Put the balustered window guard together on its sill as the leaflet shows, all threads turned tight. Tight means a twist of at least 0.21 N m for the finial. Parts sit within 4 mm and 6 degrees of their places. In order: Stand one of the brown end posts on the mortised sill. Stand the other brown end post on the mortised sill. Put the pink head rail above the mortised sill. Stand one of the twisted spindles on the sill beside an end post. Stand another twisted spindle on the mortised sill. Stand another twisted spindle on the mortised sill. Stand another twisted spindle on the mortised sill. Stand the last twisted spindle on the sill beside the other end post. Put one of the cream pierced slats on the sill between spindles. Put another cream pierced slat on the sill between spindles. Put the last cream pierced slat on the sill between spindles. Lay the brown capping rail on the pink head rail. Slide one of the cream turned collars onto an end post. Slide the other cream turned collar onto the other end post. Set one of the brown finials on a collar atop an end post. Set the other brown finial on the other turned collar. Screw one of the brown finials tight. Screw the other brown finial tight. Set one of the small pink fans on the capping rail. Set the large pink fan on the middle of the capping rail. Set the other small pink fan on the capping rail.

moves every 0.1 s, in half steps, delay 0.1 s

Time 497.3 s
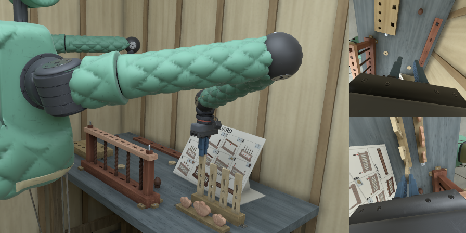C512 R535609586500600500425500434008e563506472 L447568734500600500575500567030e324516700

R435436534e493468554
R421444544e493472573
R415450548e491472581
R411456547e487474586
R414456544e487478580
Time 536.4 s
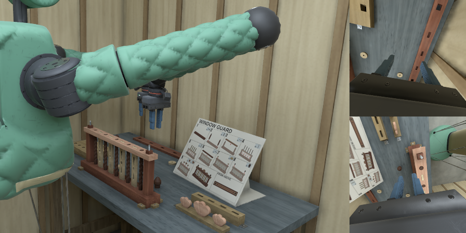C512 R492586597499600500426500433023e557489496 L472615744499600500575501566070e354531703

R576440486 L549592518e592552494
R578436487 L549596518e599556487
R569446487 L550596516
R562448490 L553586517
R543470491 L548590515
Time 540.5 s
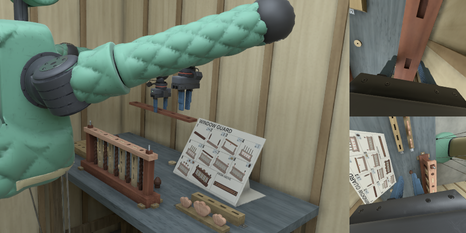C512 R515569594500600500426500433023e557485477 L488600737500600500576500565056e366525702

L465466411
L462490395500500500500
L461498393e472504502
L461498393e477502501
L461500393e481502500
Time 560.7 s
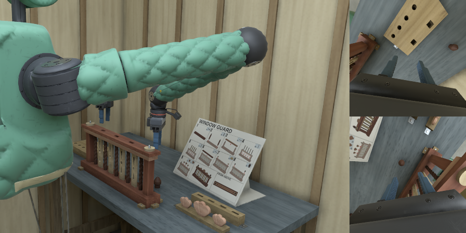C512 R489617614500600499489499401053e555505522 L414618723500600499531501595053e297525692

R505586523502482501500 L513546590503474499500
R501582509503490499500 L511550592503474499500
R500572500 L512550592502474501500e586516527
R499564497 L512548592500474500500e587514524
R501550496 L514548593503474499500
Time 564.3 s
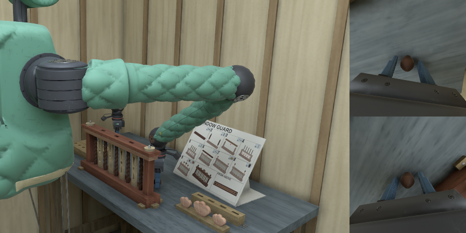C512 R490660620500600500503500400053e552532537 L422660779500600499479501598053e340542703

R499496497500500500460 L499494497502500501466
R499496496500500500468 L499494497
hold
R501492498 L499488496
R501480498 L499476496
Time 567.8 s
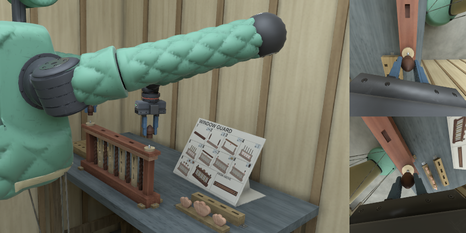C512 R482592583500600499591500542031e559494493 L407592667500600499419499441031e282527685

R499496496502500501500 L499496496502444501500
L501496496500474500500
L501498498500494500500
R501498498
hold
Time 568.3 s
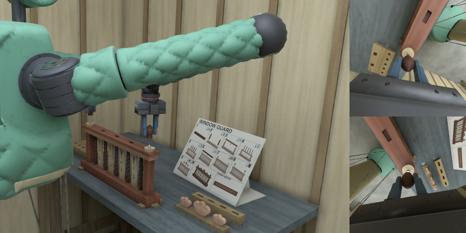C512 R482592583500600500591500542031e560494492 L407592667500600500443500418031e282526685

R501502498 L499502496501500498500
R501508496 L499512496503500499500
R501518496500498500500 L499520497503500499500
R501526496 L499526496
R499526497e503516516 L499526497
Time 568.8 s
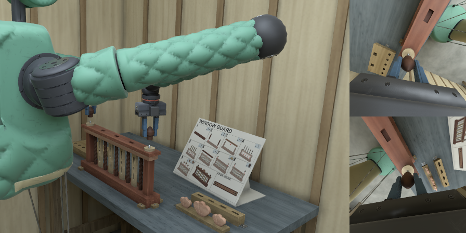C512 R482595583500600500590500543031e560497493 L407596667501600501443501418031e282527685

R499520497e501510515 L499520497
R499514497 L501514498
R499510496 L499512496
R499510496 L499508496
R499508497
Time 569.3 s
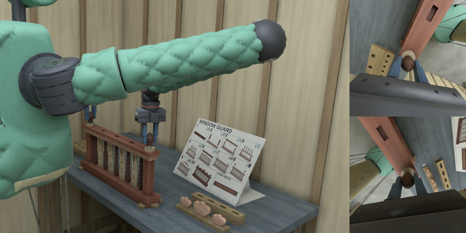C512 R482600583500600500590500543031e560498495 L407601667501600501443501418031e283528685

R501506498
hold
hold
R499502497500516500500 L501502498499516502500
R499502497500538500500 L499502497499536502500
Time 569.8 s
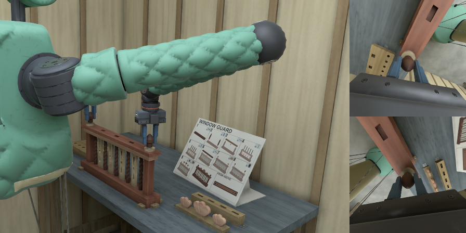C512 R482601583500600500591500542031e561499495 L407601667501600501441501419031e283528685

R501502498500566500500e501504504 L499502497499564502500
R499502497500590500500 L499502496499592502500e508494507
R499502497500604500500 L499502497499604502500
R499502497500608500500e501506504 L499502497499608502500
R501502498500608500500 L499502496499608502500e508494507
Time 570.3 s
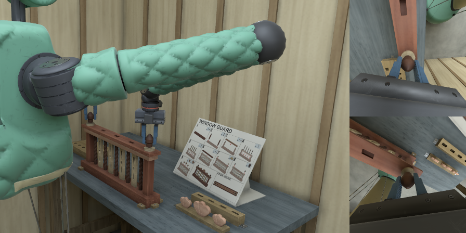C512 R482601583500600500598500480031e561499496 L407601667501600500405501469031e283528685

R499502497500604500500 L499502497502604501500
R499502497502604501500e501506504 L499502497502604501500
R499502496502606501500 L499502497501608503500
R499502497500604500500e501506504 L499502497501606503500
R501502498500606500500 L499502497501604503500e510494507
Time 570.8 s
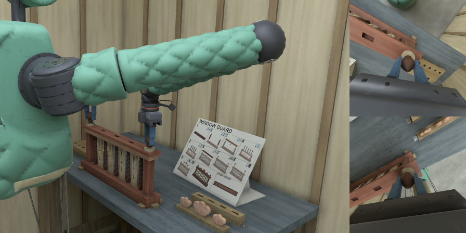C512 R482601583500600500537500407031e561499496 L407601667501600500422501563031e283527685

R501502498500608500500 L499500497502606501500
R499502496502606501500e499508504 L499500497502606501500
R499502496503604499500 L499500497502606501500
R499502497500604500500e500506506 L499500497502606501500e513494506
R501502498500606500500 L499500497502606501500
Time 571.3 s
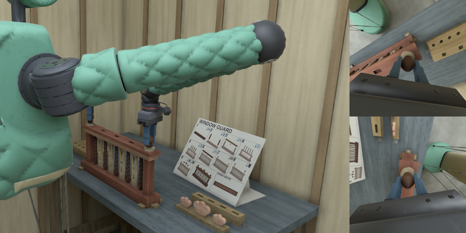C512 R482601583500600500444500417031e560499496 L407601667501600499509501600031e283528685

R501502498500606500500e500506506 L501500498502606501500
R499502496501606498500 L501500498502606501500
R499502496501606498500e499504508 L499500497503606499500
R501502498500606500500 L499500497503606499500
R501502498500606500500e500504506 L501500498503606499500
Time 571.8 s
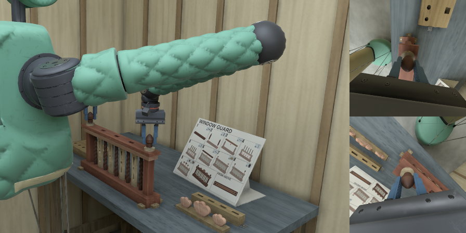C512 R482601583500600500400500501031e560499496 L406601667500600499588500548031e283527685

R499502496501606498500 L501500498503606499500e513494504
R499502497501606498500 L501500498501606498500
R501502498500604500500e501508504 L501500498501604498500
R501502496500606500500 L499500496500606500500
R499502496500606500500e501506504 L499500496500606500500e509494505
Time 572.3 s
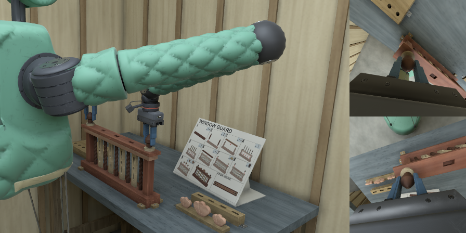C512 R482601583500600500445500583031e560499496 L406601667500600500589500454031e283527685

R499502497500606500500 L501500496500608500500
R499502497500606500500e499504508 L499500497500606500500
R499500497500600500500 L499500497500598500500
R499500497500564500500 L499500497500564500500
hold
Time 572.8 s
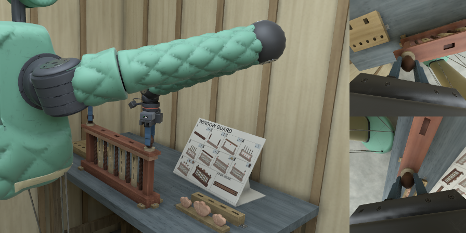C512 R482601583500600500537500593031e560499496 L406601667500600501513501401031e283527685

hold
hold
R499500496500502500512 L499500496500500500512
hold
hold
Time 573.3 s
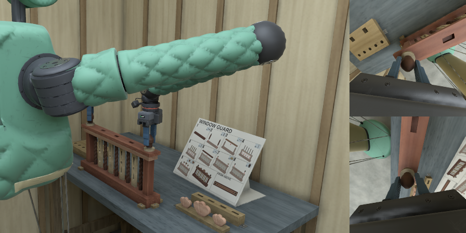C512 R482602583500600500546500589043e561499496 L406601667500600500502500400043e283527685

hold
R499498496500474500500 L499496496500476500500
R499498496500432500500e500502506 L499496496500432500500e513492506
R501498498502402501500 L499496496500402500500
R501498498502392501500e498502508 L501496498500392500500
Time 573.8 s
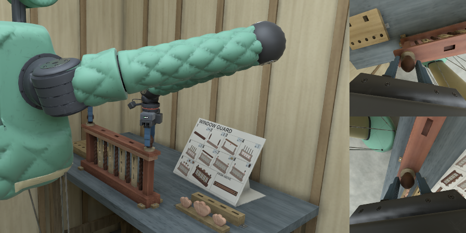C512 R482602583500600499515500599043e561499496 L406601667500600500534500406043e283527685

R499498496500390500500 L501498498500390500500
R499498497500390500500e499502508 L501496498500390500500
R499500497500392500500 L499498497500392500500
R501498498500390500500e501504504 L499496497500392500500e510494507
R501498496500392500500 L499496496500392500500
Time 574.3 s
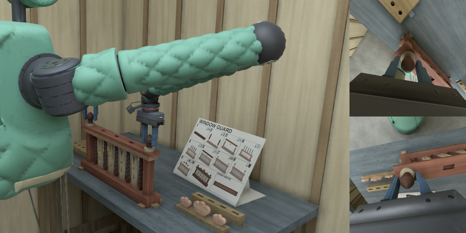C512 R482602583500600499423501564043e561499496 L406602667500600500598500481043e283527685

R499498496502390501500e498502506 L501496496502390501500
R499498496501392503500 L499498496500390500500
R501496498500392500500e500504506 L499496497500392500500
R499498497500390500500 L499498497500392500500
R499498497500390500500e500502506 L501498498500390500500e513494506
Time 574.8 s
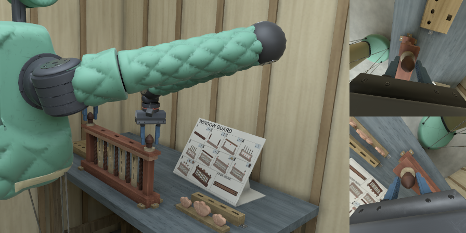C512 R482602583500600500406500466043e561499496 L406601667500600500567500575043e283527685

R501498496500394500500 L501498496500392500500
R499498496500390500500e500500506 L501496496500390500500
R499498496500390500500 L499496496500390500500
R499498497500392500500e503506505 L499496497500392500500
R499498497499392502500e501504504 L499498497500392500500
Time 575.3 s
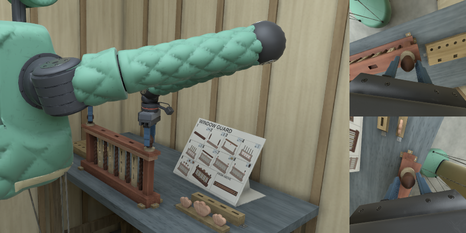C512 R482602583500600500490500400043e561499496 L407601667500600500461500592043e283527685

R501498498499392502500 L499496497500392500500
R501498498500390500500e500504506 L499496496500390500500e508496507
R499498496502392501500 L501498496500392500500
R499498496500390500500e500502506 L501498498500390500500
R501498496500392500500 L499498497500392500500
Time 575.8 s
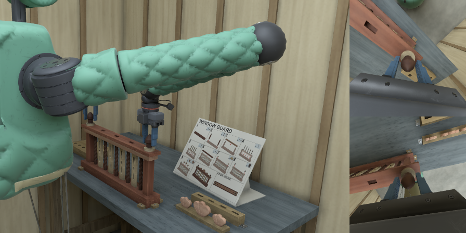C512 R482602583500600500573500432043e561500495 L407602667500600500403500524043e283527685

R498498499500392500500e499500510 L499496497500392500500
R499498497500390500500 L499496496500390500500
R499498497500390500500e500502506 L499496496502390501500e510492507
R501498496500392500500 L499498496502392501500
R501498496500416500500e501504504 L501496498501418498500
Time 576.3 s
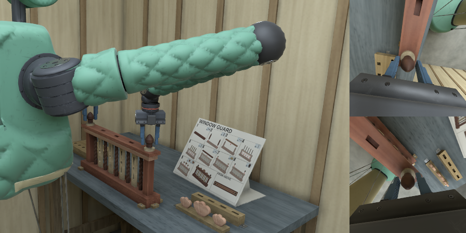C512 R482602583500600500596500528043e561499496 L406601667500600500429500430043e283528685

R499498496500458500500 L501496498501458498500
hold
L499498496
R501498498500502500460 L499498496500502500460
R501498498500502500460 L499498496500502500460
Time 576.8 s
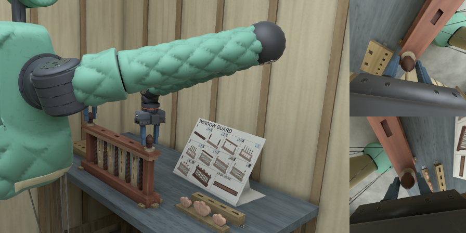C512 R482602583500600500584500554043e561499496 L407601667501600500452501412043e283528685

R499498497500500500460 L499496497500500500460
R499498496 L499496497500500500490
L499496497500500500490
L499496496500500500490
hold
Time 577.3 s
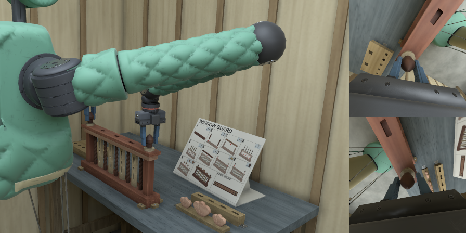C512 R482602583500600499584500554033e561499496 L406601667501600500452501412031e282528685

R499498497502500501490
R499498497502510501490 L501498498499508502500
R499498497500524500490 L499498497499524502500
R499500497500550500500e499502510 L499498496500550500500
R499500497500580500500 L499500496500582500500
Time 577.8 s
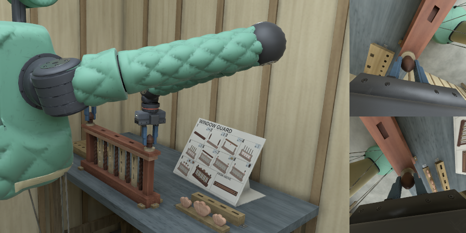C512 R482602583500600500591500542031e561500496 L406601667501600500441501420031e283528685

R499500497500600500500e503506503 L499498497499600502500e514492509
R501500498500606500500 L499498497499604502500
R501500498500606500500e500504506 L499498496500606500500
R501500498502608501500 L499498496502608501500
R499500497500608500500e501504504 L499498497501608503500
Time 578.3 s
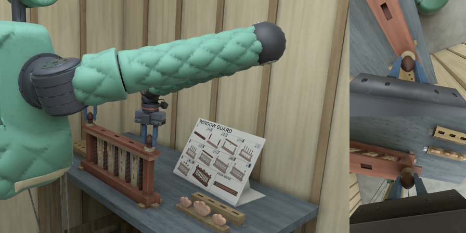C512 R482602583500600500582500443031e561500496 L406601667501600500401501511031e283528685

R499500497500606500500 L501498498499606502500e512492508
R499500497500606500500 L499498497500606500500
R499498497500608500500e501506504 L499498497502608501500
R499498496502606501500 L499498496502606501500
R499498496500604500500e501504503 L499498497502606501500e515492505
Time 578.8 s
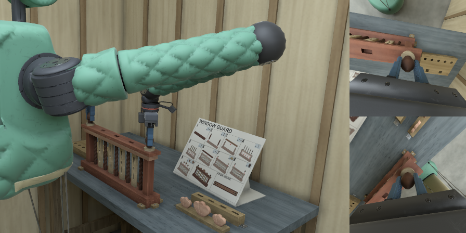C512 R482602583500600499506499400031e561499496 L406602667501600500446500584031e282528685

R499498497500608500500 L499498497502608501500
R499498497500606500500e501504504 L499498497502606501500
R499498497500606500500 L499498497502606501500
R499498497500608500500e501504504 L501498498502606501500
R501498498500606500500 L501498498502606501500
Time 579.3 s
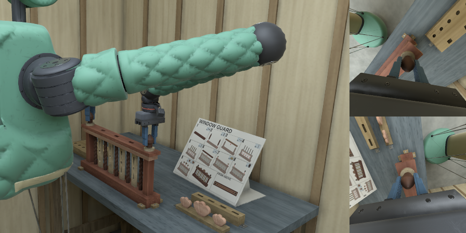C512 R482602583500600500419500441031e561500496 L406602667500600500543500590031e283528685

R501498498500606500500e501504504 L501498498502606501500e513492504
R499498496500608500500 L499498497500606500500
R499498496501604498500e500502506 L499498497500606500500
R499498497500604500500 L499498497502606501500
R499498497500606500500e500502506 L499498497500604500500
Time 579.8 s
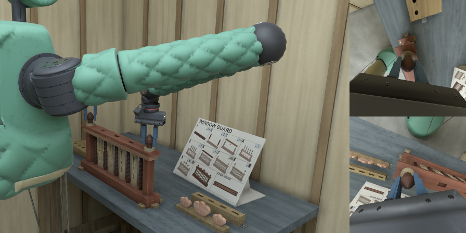C512 R482602583500600500407500537031e561500496 L406602667500600500599500512031e283527685

R499498497500606500500 L501498496500604500500
R499498497500608500500e500502506 L499498496500608500500e511494504
R501498498500606500500 L499498497500608500500
R501498498500604500500e501504504 L499498497500606500500
R499498496500608500500 L501498498500608500500
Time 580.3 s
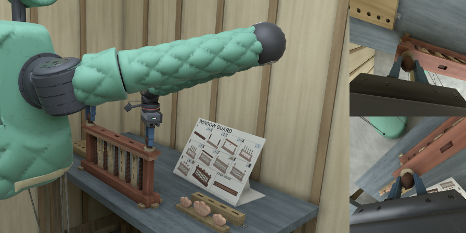C512 R482602583500600500480500598031e561500496 L406602667500600500564500423031e283527685

R499498496500608500500e501506503 L501496496500606500500
R499498497500584500500 L499496496500582500500
R499498497500540500500 L499496497500542500500
R499498497500510500500
hold
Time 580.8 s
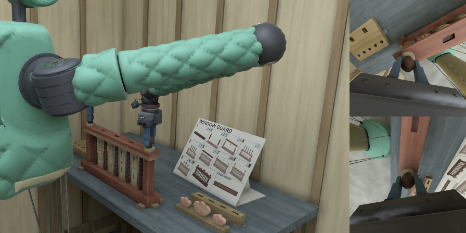C512 R482602583500600500546500589031e561500496 L406602667500600500502500400031e283527685

hold
R499498496500500500512 L499496496500500500512
hold
hold
R501498498
R501498498500476500500e501500504 L501498498500474500500e512490508
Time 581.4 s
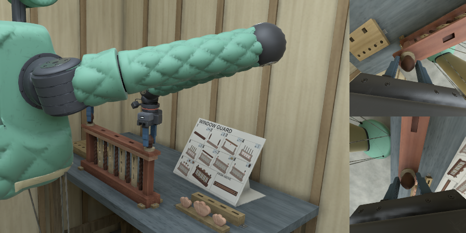C512 R482602583500600500547500588043e561500496 L406602667500600500502500400043e283527685

R499498497499432502500 L501498498500432500500
R499498497499400502500e501502504 L499496497500402500500
R499498496502392501500 L499498496500392500500
R499496496502390501500e498502506 L499496496500390500500e513494504
R499496496500390500500 L499498496500390500500
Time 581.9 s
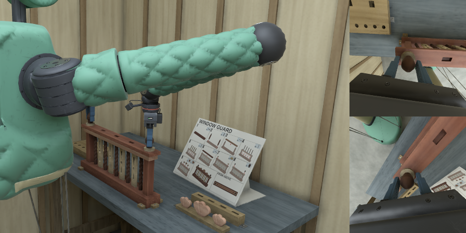C512 R482602583500600500485500599043e561500496 L406602667500600500561500421043e283527685

R501498498500390500500e499502508 L501496498502390501500
R501500498500392500500 L501498498500392500500
R501498498502392501500e501504503 L501496498500392500500
R499498496502390501500 L499498496500390500500
R499496496500388500500e500500506 L499496496500390500500
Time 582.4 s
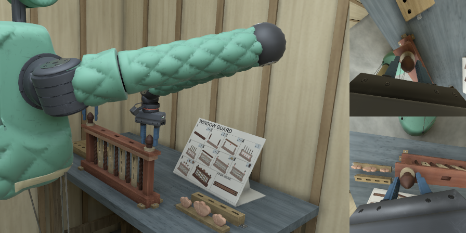C512 R482602583500600500407500538043e561500496 L407602667500600500599500511043e283527685

R499498496500390500500 L499496496500390500500
R499498497500392500500e500502506 L499496497500392500500e513492506
R499498497500392500500 L499498497500392500500
R501496498500390500500e501502504 L501496498500388500500
R501498496499390502500e501504503 L499498496500390500500
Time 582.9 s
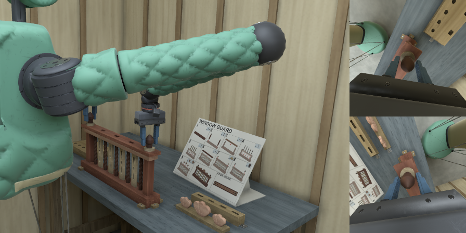C512 R482602583500600500420500439043e561500496 L406602667500600500541500591043e283527685

R499498497499390502500e500502506 L499498496500392500500
R499498497502388501500 L499496496500390500500
R499498497502392501500e501504504 L499496497500392500500
R501498496500390500500 L501496498500388500500
R501498496500390500500e501504504 L501496498500388500500
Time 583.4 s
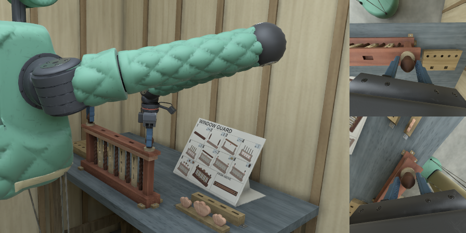C512 R482602583500600500511500401043e561500496 L406602667500600500444500583043e283528685

R499498496500390500500e498502508 L499498496500390500500
R499498497500390500500 L499498496500392500500e509494505
R499498497500392500500 L499496497500392500500
R501498498500390500500e500502506 L501496498500390500500
R501498496500390500500 L501498496500390500500
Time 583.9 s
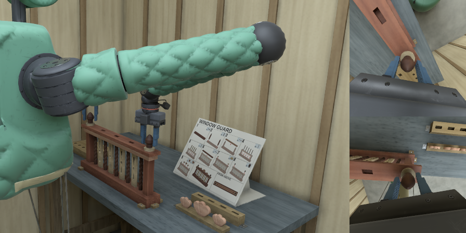C512 R482602583500600500591500458043e561500496 L406602667500600500400500494043e283527685

R499496496500388500500e501502504 L499496497502390501500
R499498496500390500500 L499496497502390501500
R499498497500414500500e499502508 L499496496501414498500
R499498497500458500500 L499498496501458498500
R499496497500490500500 L499498497500490500500
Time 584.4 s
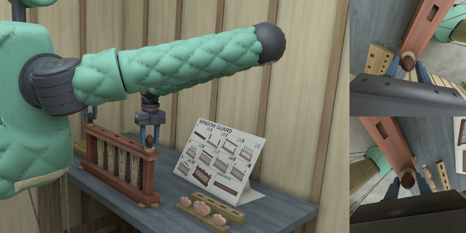C512 R482602583500600500586500551043e561500496 L406602667500600500448500415043e283528685

hold
R501498496500500500460 L501496496500500500460
R501498496500500500460 L501496496500500500460
R501498498500500500460 L499496497500500500460
R499498497502500501468 L499496497
